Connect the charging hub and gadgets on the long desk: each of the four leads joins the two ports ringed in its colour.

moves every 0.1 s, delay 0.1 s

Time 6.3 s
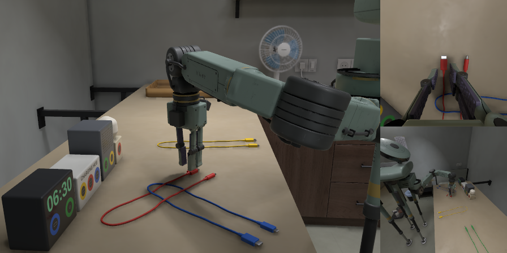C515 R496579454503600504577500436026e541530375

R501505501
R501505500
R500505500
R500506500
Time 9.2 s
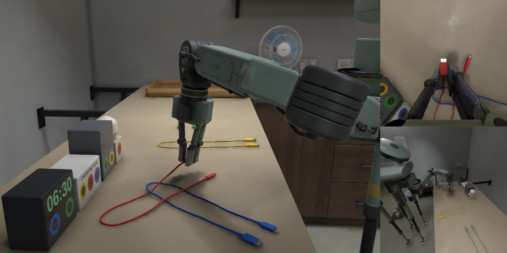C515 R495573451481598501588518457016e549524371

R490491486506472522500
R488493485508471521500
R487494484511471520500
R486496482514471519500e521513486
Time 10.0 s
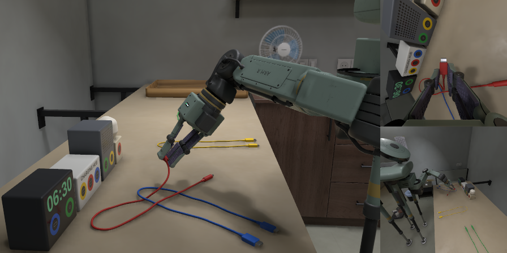C515 R484569438436577497569559542016e566529361

R481501480523474504500
R481502482524474501500
R480502482525474497500
R479503482524475494500
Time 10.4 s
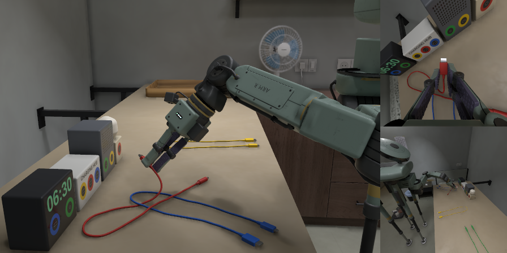C515 R475570429434575499542538582016e568540358

R479504484523475490500
R479506487520477489500
R477510491513484490500
R477514495507492493500
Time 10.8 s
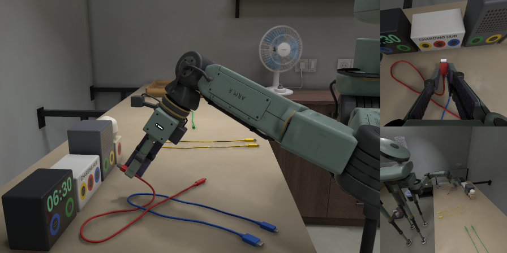C515 R466572423446584503513505599016e562546360

R482514499503497496500
R489510500
R495504500
hold
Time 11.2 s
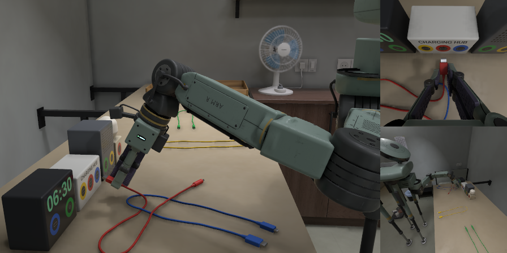C515 R459577422451587504509500600016e556548363

hold
hold
hold
hold
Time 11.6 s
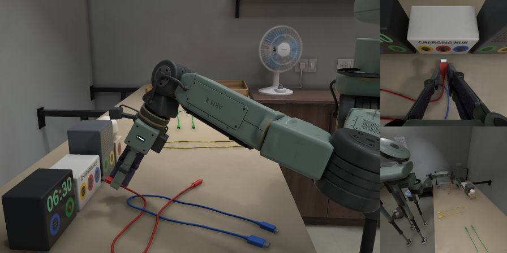C515 R459577422450587504509500600016e556548363

hold
R500501500
R499502500500500498500
R497503500500500495500
R497503500499500492500
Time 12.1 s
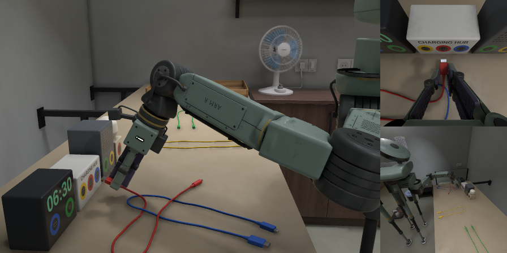C515 R459578422452588504509500600016e555548363

R497502500499500491500
R496500500499500490500
R496499500499500490500
R496499500499500490500
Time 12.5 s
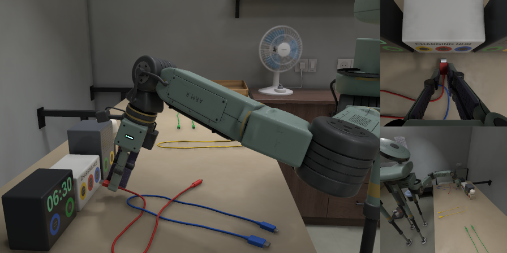C515 R457578422465594503509500600016e549544367

R496499500499500490500
R496498500499500491500
R497498500499500492500
R497498500499500492500
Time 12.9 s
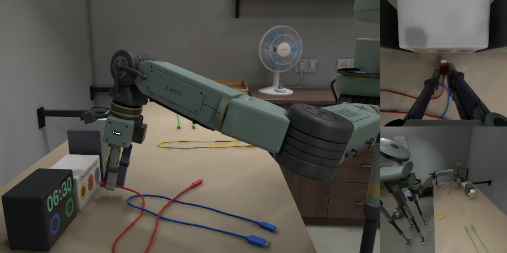C515 R455578423479598502509500600016e542540372

R496498501499500492500
R495498501499499493500
R496498501500500494500
R496498500500500494500
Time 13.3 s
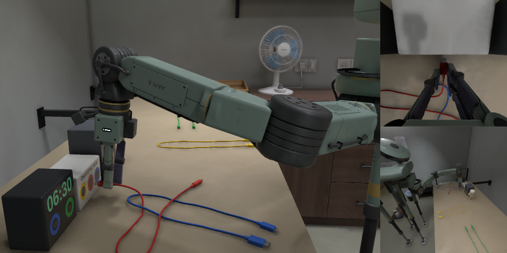C515 R454577423490599500509500600016e536538377

R496498500
R495499501499500499500
R495500500
R495500500
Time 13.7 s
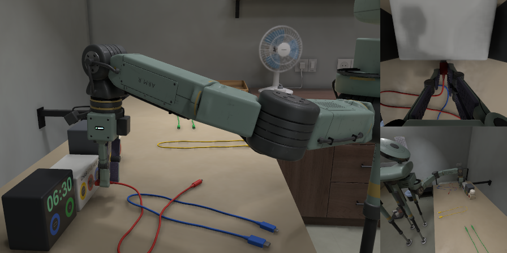C515 R452576423494600500509500600016e533536381

R495500500
R495500500
R494500500
R493500500
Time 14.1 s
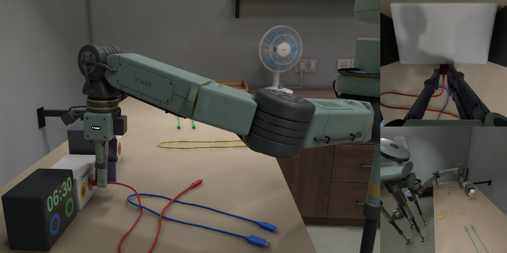C515 R451576423495600500509501600016e532536382

R492500501
R491501501
R492501501
hold
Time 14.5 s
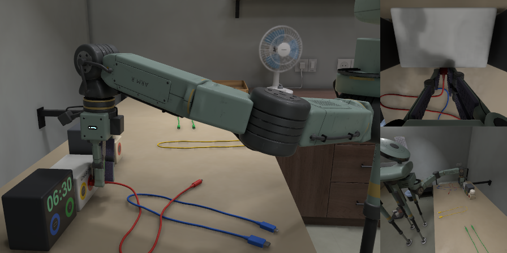C515 R449576423496600500509501600016e530536384

hold
R498501500
R501501500
R502500500
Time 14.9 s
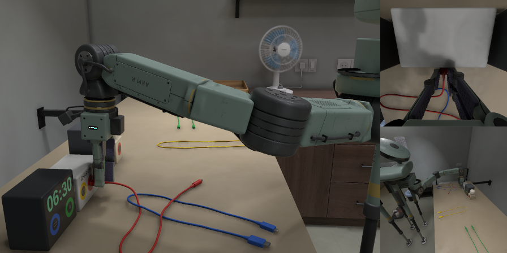C515 R449576423495600500509501600016e531536384

hold
hold
R500500500500500500500
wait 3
R501500500500500500512
hold
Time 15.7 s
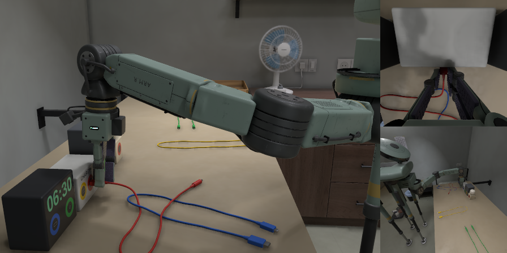C515 R449577423494600500509501600016e531536383

hold
hold
hold
hold
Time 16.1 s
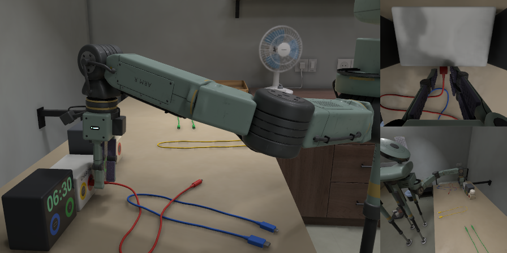C515 R450576423494600500509501600028e532536382

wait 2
R504492500
R511483500500502501500e508484495
R519478500498511506500e523477484
R526478502495521512508
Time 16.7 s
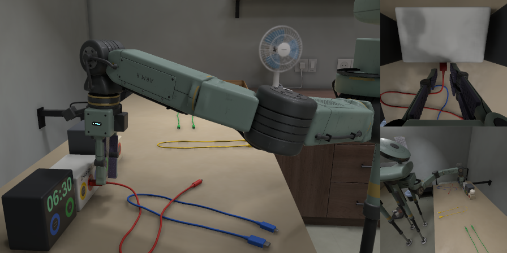C515 R452573423493600500510501599028e533533381

R529482504492527515500
R529488506490530515500
R528493507489532513500
R528495507488533510500
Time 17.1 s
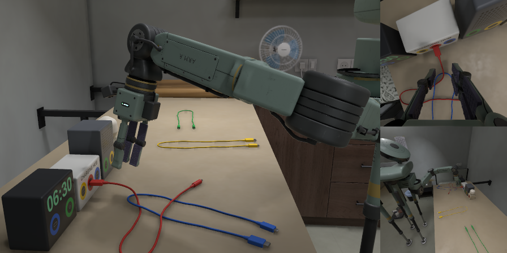C515 R463566425472596495544517588036e548528371

R529497507486533507500
R529499507485533504500
R529500507485534500500
R527501507485534496500
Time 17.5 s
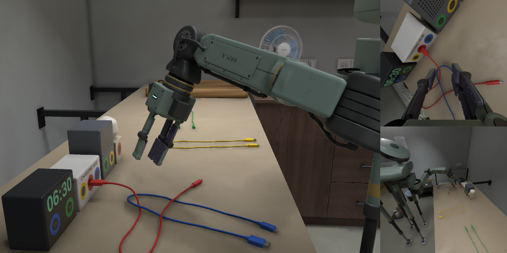C515 R477564428457590494579541546036e561528363

R526502507486534492500
R524504507489533489500
R523505506491534485500e495504501
R521505505493533483500e489507503
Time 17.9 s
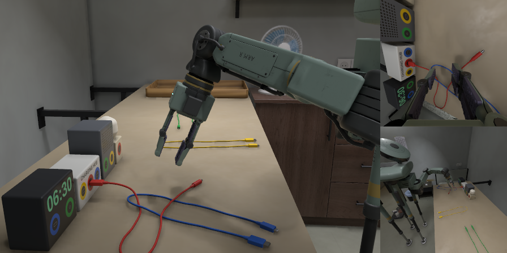C515 R487565430463593496593537500036e563528362

R518506505496533481500e486505505
R515508505499530480500e489493507
R511511504501524481500e489492507
R508513503502517485500e491494506
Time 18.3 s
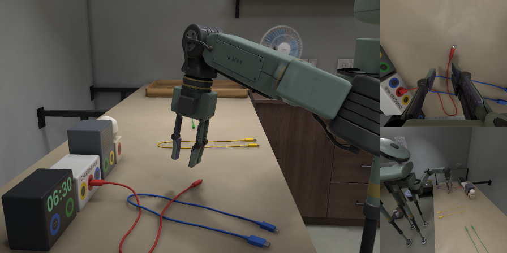C515 R495568432488599501588511454036e559528364

R503514502502509492500e496496503
R501513500501503497500e502496500
R500508499e503496500
Re502497500
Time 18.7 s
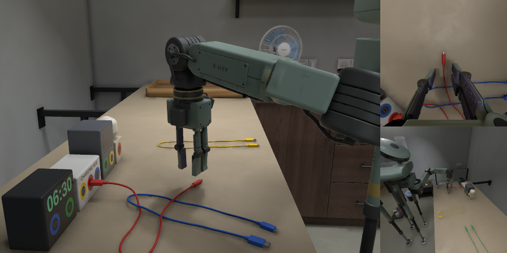C515 R497573433503600504580500440036e557526366

hold
hold
hold
R502507504500500500483
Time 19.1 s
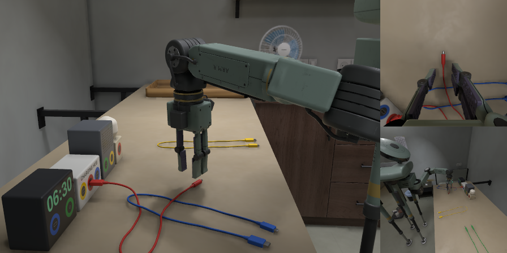C515 R497574433503600504580500440036e558525366

R505514507500499500500
R504519507
R502520504
R501516502
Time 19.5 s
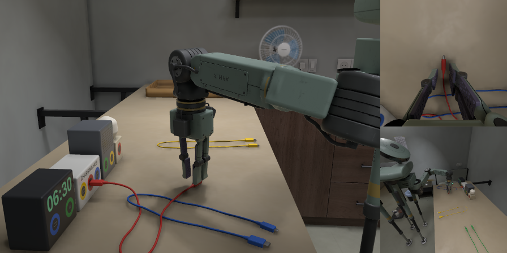C515 R499580435503600504581500441021e557527365

R500510500
R500504500
hold
hold
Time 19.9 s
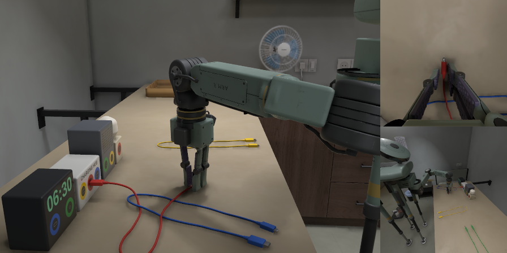C515 R499584436503600504581500441019e556530365

R500500500500500500481
hold
hold
hold
hold
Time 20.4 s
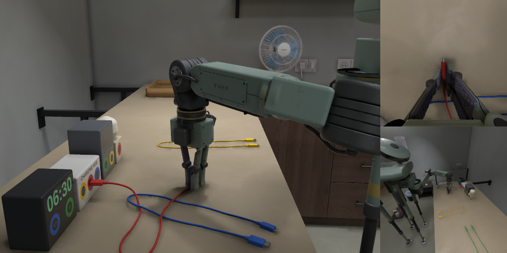C515 R499584436503600504581500441010e556530365

hold
hold
hold
R500491500
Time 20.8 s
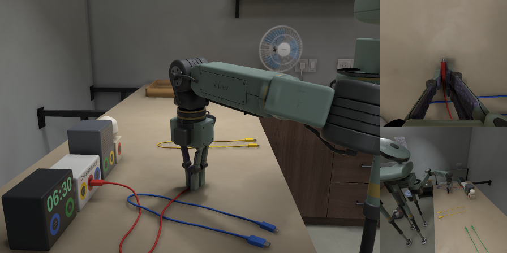C515 R499584436503600504581500441010e556530365

R499483501501498502500
R497478505505491509500
R495477510509483515500
R494481513513477518500
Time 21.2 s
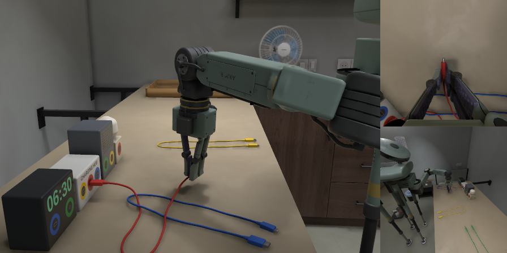C515 R498576438490599510587514452010e562527363

R492487515516474518500
R490492516518474517500
R489494517519474515500
R488495520521473512500
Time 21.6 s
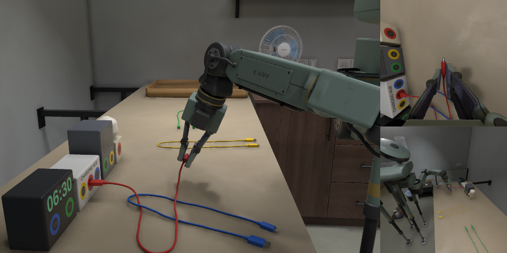C515 R494571444463590523591540490010e570530359

R486497521521474509500
R484499523522473507500e491515500
R483499524522473504500
R482500526522473501500
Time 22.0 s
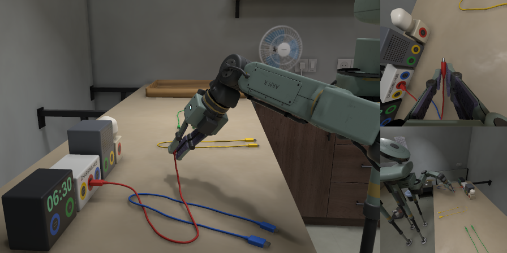C515 R487570454440574530577545545010e569537358

R481501526521473497500
R480502526520473494500
R479502526518473491500
R479503525515472488500
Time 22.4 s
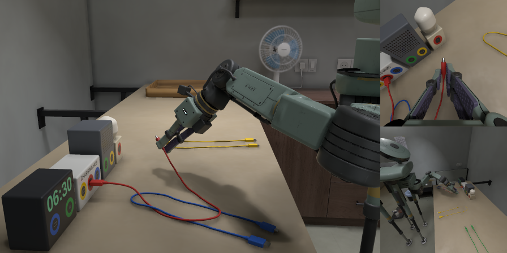C515 R479571466435571526555520581010e551539366

R479503524512471486500
R479505523508471485500
R478507520505473484500
R477511515501481488500
